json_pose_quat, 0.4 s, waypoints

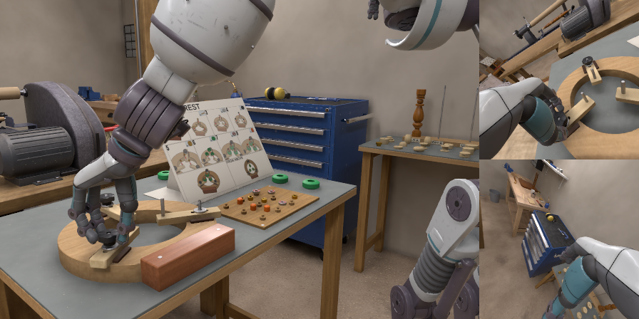R 599 53 573, 0 0 -100, 100 0 0, 119, tips 21 -14 152, 30 130 154, 6 130 155. L -251 867 83, 0 1 -100, -40 -92 -1, 35, tips 22 -30 154, 34 -87 155, 9 -85 155. Base. Camera -887 663 373, 97 -5 -24, -5 -100 0
{"right": {"position": [0.599, 0.053, 0.573], "rotation": [0.001, 0.707, 0.707, 0.001], "gripper": 0.119, "thumb": [0.021, -0.014, 0.152], "index": [0.030, 0.130, 0.154], "middle": [0.006, 0.130, 0.155]}, "left": {"position": [-0.251, 0.867, 0.083], "rotation": [0.003, -0.979, 0.205, -0.001], "gripper": 0.035, "thumb": [0.022, -0.030, 0.154], "index": [0.034, -0.087, 0.155], "middle": [0.009, -0.085, 0.155]}, "base": [0.000, 0.000, 0.000]}

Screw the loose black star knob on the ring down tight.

{"left": {"position": [-0.251, 0.869, 0.083], "rotation": [0.004, -0.925, 0.380, -0.002], "gripper": 0.016, "thumb": [0.023, -0.050, 0.149], "index": [0.033, -0.077, 0.153], "middle": [0.009, -0.078, 0.152]}}
